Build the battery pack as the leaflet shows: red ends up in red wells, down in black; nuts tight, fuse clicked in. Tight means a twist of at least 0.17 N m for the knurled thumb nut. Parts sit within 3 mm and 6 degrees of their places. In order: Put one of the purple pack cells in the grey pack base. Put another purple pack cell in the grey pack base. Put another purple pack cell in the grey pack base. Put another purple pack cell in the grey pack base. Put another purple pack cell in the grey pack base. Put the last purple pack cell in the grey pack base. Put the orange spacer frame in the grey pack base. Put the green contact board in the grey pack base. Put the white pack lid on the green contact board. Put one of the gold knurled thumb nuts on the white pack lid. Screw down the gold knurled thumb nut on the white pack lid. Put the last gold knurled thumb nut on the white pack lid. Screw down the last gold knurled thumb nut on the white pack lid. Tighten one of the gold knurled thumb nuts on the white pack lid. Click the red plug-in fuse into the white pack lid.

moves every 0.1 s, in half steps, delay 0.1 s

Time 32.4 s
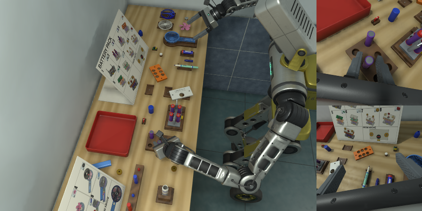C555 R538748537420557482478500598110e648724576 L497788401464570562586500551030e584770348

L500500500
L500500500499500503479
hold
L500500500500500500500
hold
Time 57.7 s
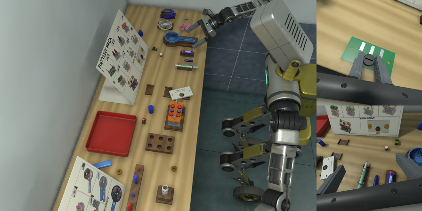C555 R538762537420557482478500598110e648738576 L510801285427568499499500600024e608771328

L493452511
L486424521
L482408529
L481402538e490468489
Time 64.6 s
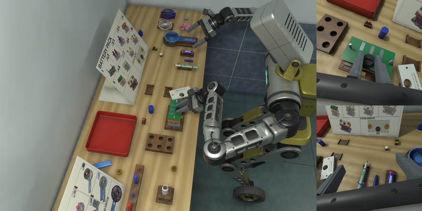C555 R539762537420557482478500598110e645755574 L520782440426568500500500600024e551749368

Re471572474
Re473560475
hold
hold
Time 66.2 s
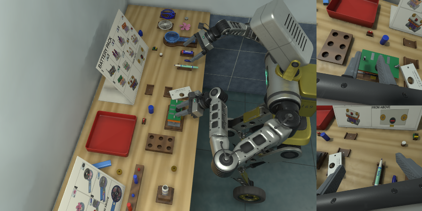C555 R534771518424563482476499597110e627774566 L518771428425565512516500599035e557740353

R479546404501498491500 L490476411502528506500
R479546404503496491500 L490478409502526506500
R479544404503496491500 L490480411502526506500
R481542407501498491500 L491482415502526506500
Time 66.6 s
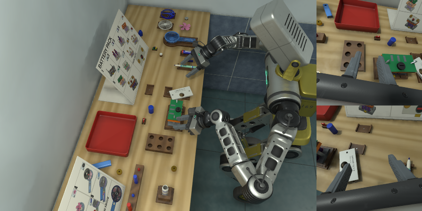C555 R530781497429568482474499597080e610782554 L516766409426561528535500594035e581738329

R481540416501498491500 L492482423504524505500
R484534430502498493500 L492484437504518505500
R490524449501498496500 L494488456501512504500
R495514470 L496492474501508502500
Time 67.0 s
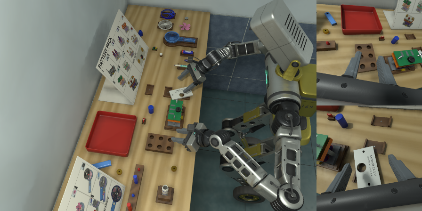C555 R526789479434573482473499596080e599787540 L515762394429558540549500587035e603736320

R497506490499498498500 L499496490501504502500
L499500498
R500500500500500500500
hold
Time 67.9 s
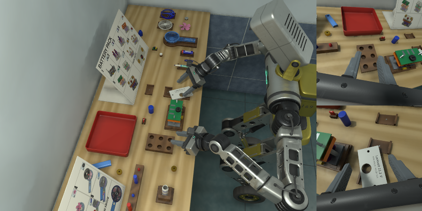C555 R526792477434573481472500596080e598788538 L514762391430557542552500586035e606736319

R499532498
R500518500
hold
hold
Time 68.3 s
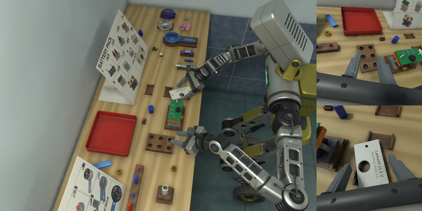C555 R525799477434573481472500596080e602791537 L514762392430557542552500586035e606735319

hold
R500500500498500501470
hold
hold
hold
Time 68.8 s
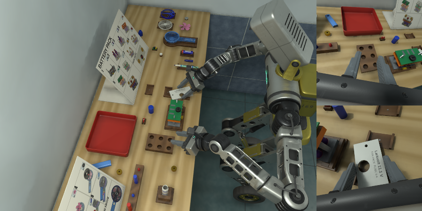C555 R525799477434573481472500596059e602791538 L514762392430557542552500586035e606735320

R500486500500494500500
R502462499500488500500
R501438497500478500500
R503422495502468499500
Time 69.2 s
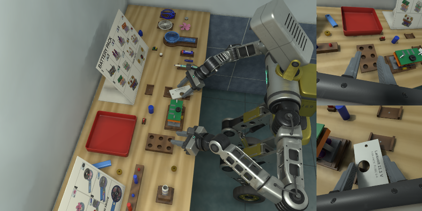C555 R526795477435573478468501595059e601789539 L514762392430557542552500586035e606735319

R500416494502464499500
R497416490500462500500
R487426485498462501500
R477440480498462501500
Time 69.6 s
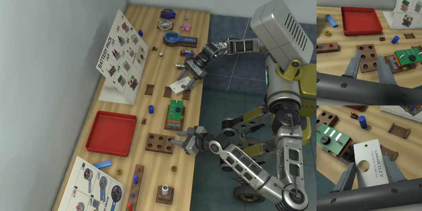C555 R526778475443573463445500583059e593780542 L514762392430557542552500586035e606735320

R465454476500460500500
R455466470500460500500
R444478463500462500500
R437490460500464500500e451470446
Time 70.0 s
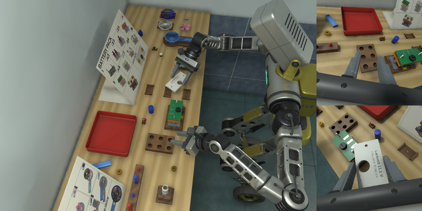C555 R520768471455573449425500566059e583771538 L514762392430557542552500586035e606735319

R434500458501462502500
R435506462501462502500
R441514468501464502500
R453526473500466500500
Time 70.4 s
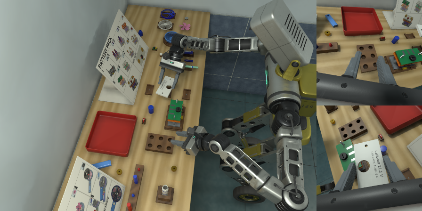C555 R505766461474573437408500538059e573763526 L514762392430557542552500586035e606736319

R470532480500472500500
R486528490501482502500
R497520499501490502500
R500510500
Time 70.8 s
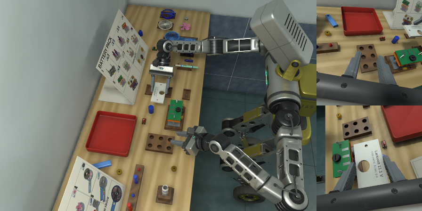C555 R498772456488573433402500518059e568757517 L514762391430557542552500586035e606736319

hold
hold
hold
R518502486
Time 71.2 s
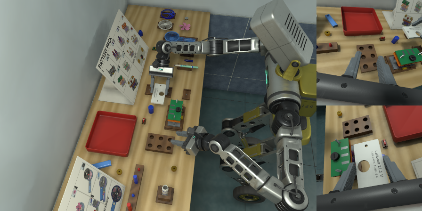C555 R498773456489573433401500516059e568757516 L514762392430557542552500586035e606736320

R538504467
R549506457
R552504454
R554504453
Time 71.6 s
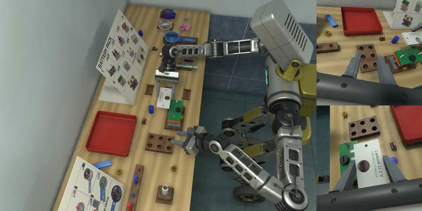C555 R506774449488573433401500517059e570762518 L514762392430557542552500586035e606736320

R552504454e513530496
R543504463e510526493
R531504473498500501500
R517508486
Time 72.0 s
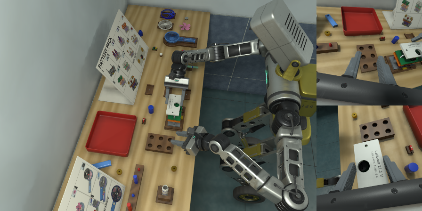C555 R515775441488573433401500517059e573768517 L514762391430557542552500586035e606736319

R505514496
R500520500
R498526501
R500524500
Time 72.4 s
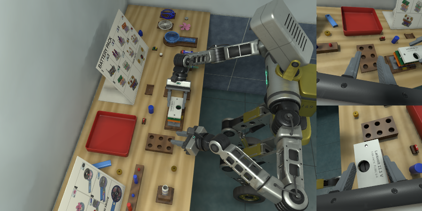C555 R517778439488572432401500517059e574771517 L514762392430557542552500586035e606736320

R500520500
R500512500
hold
hold
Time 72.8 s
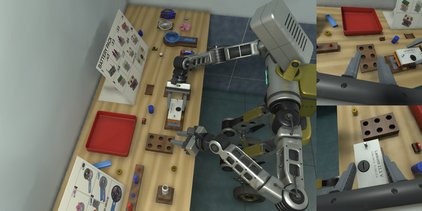C555 R517782439488572432401500517059e575772517 L514762392430557542552500586035e606736320

R498502501500500500514
R498502501500500500513
R500502500
hold
R500496500 L497498499500498500500
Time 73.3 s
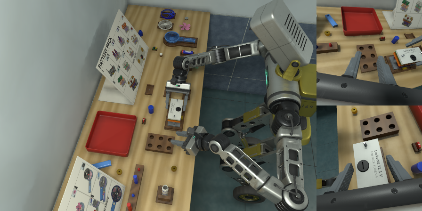C555 R517782439488573432401500517072e575772517 L514762392430557542552500586035e606736320

R499472504500504500500 L488494495497490497500
R502450514498510501500 L475490489496482495500
R509452548496520501500 L454498481498472492500
R518468580496532501500e533520563 L436514477497466490500
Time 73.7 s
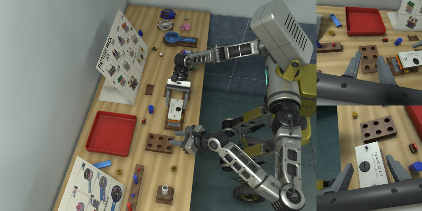C555 R518776441486572432402500520072e574771519 L512761390428559537546500589035e603736320

R520480603494536502500 L424526474495464491500
R524484606494536502500 L421532471497462490500e428502530
R524488606494536502500 L421536469497462490500e429502535
R524488608494536502500 L419538469497462490507e431506539
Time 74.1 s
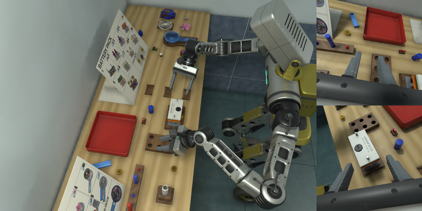C555 R522771461467569436410499544072e584775535 L496765385426565516521500598035e588737325

R523490610494538502500 L417544470499462490500e431510545
R522488608495538504500 L417544470499462492500
R524488608495536504500 L419544469501462491500
R525490610495536504500e580500552 L421546469501462491500
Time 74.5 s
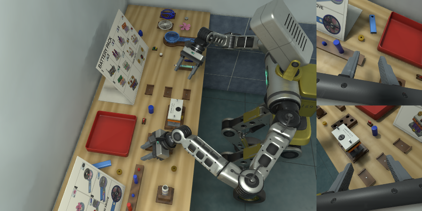C555 R527768485449566445426500568072e599778550 L478774378429571495492500600042e573739335

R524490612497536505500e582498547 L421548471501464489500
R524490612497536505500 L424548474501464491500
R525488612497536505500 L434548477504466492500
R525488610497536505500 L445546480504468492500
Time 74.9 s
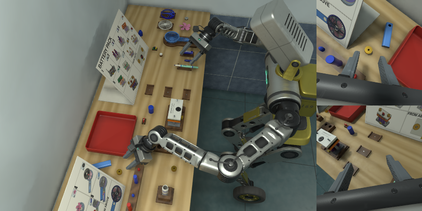C555 R532766509433562459448500585072e617777561 L461784372439576477465500594042e559742351

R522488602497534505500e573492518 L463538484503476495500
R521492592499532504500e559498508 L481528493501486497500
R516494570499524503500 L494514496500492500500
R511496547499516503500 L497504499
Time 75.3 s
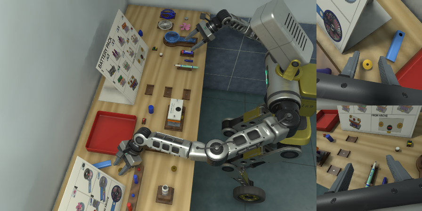C555 R536763529423559474468500595072e633775566 L453792369447579469450500586042e551744366

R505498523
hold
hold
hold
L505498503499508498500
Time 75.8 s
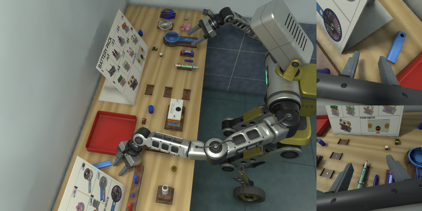C555 R539762537420557482478500598072e636775566 L452793368448579468448500585042e551744367

L511494507501518497500
R500500500 L516490512503526495500
L518488515503530495500
L518488517503532495500
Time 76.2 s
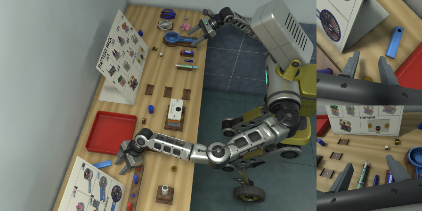C555 R539762537420557482478500598072e636775566 L455792370446580475458500591042e553744362

L520490517502532493500
L521494514502532493500
L519496515502534493500
L519500515502534493500
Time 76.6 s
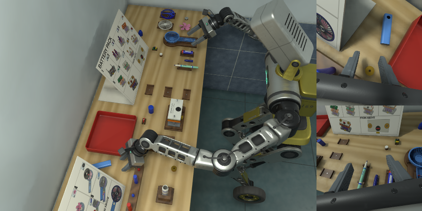C555 R539762538420557482478500598072e636775566 L459789373445583489481500598042e557743354

L517502513500532494500
L514508510500528494500
L511514509500526494500
L508518506501520496500
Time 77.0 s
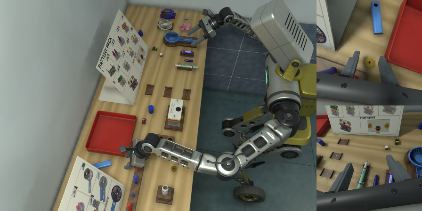C555 R539762538420557482478500598072e636775566 L463790376448585502505500600042e559744351

L505514503499512498500
L503508501
hold
hold
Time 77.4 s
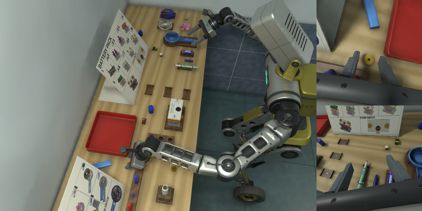C555 R539762537420557482478500598072e636775566 L464793377450586507515501599042e560745350

hold
L499520503502500499500
L500540506
L501542504
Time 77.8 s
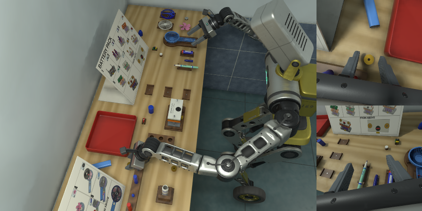C555 R539762538420557482478500598072e636775566 L464796377451587508515500599042e560745351

L501530502
L501516502
hold
hold
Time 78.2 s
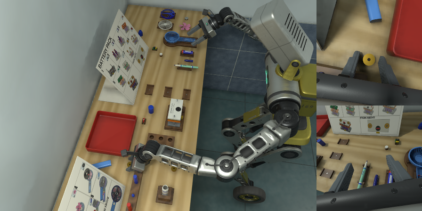C555 R539762538420557482478500598072e636775566 L464801378451587508515500599042e560748351

L499500498
hold
L500500500500500500472
hold
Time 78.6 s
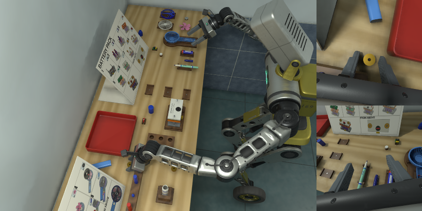C555 R539762537420557482478500598072e636775566 L464801378451587508515500599042e560748351

hold
hold
L500496500
L506474504500504500500
L514450512500508500500
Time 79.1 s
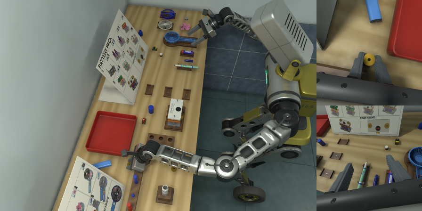C555 R538762537420557482478500598072e636775566 L464801378451587508515500599023e560748351

L540442533500516500500
L568450554500522500500
L582458564500526500500
L585462567502526499500
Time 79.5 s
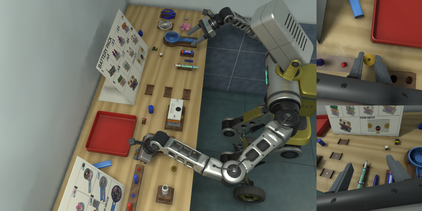C555 R539762537420557482478500598072e636775566 L475789387451586514528500596023e564744345

L585464569501526497500e523484474
L585466569501526497500e519482479
L585466569499528498500
L587466569499526498500
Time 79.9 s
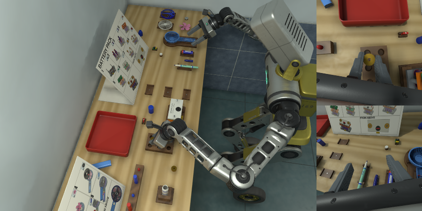C555 R539762538420557482478500598072e636775566 L491782400455586522544500590023e569741339

L580466565502524499500
L571470557502522499500
L554478544499518498500
L537486530500512500500
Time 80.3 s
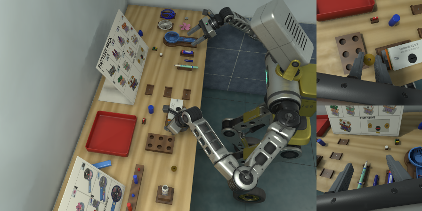C555 R539762537420557482478500598072e636775566 L509774414460586531561500579023e570739338

L518494515
L506498504
hold
hold
L504502518
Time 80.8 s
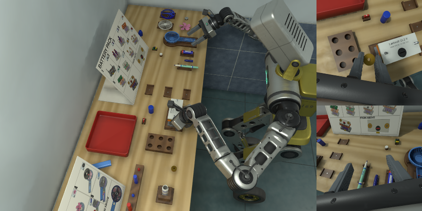C555 R539762537420557482478500598072e636775566 L513773417461586532564500577023e570739338

L505504536499500498500
L509506548
L509506548
L508506537
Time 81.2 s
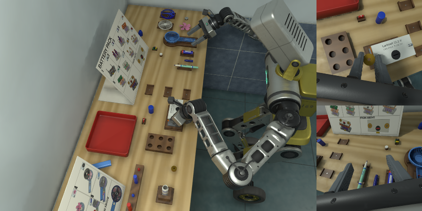C555 R539762538420557482478500598072e636775566 L514774424462587532563499577023e566739342

L504504526500502500500
L502506514
L502510506
L500512500
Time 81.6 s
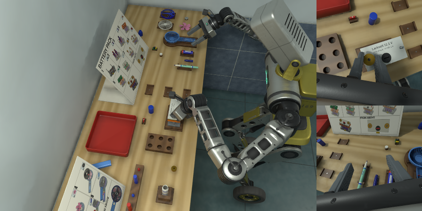C555 R539762538420557482478500598072e636775566 L515775430462587532564500577023e562740346

L499512498e503498497
L500512500
L500512500
hold
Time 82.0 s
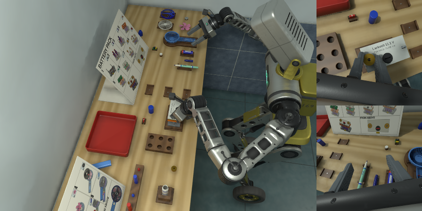C555 R539762538420557482478500598072e637775565 L515778430462587532564499577023e563740346

hold
L500502500500498500515
L500502500500500500514
hold
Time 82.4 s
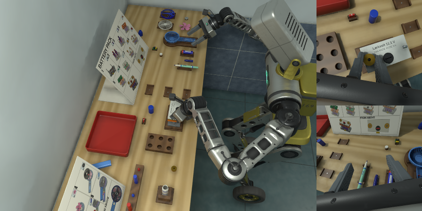C555 R539762537420557482478500598072e637775565 L515779430462587532564500577037e563740346

L500498500
L500496500499498498500
L500490500494498494500
L500482500489500487500
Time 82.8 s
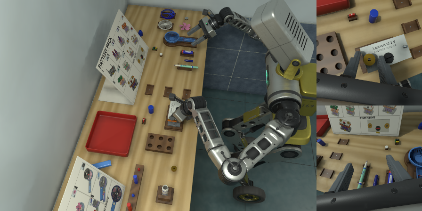C555 R539762537420557482478500598072e637775565 L515779430462587532564500577037e563740346

L500478500483500478500
L499478503477502474500
L499492503476502472500
L502508499476500472500
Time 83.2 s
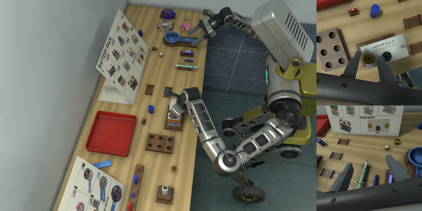C555 R539762537420557482478500598072e637775565 L515774430475595521564500577037e557736354

L506518498477500474500
L506522498480500477500
L503520497486500483500
L501516497491492490500
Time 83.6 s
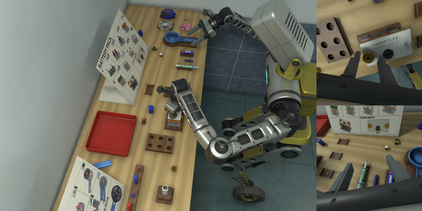C555 R539762538420557482478500598072e637775565 L516777430493600506564500577037e552734364

L501508497494454496500
L500502500497414499500
L500500500500394500500
L500500500500390500500
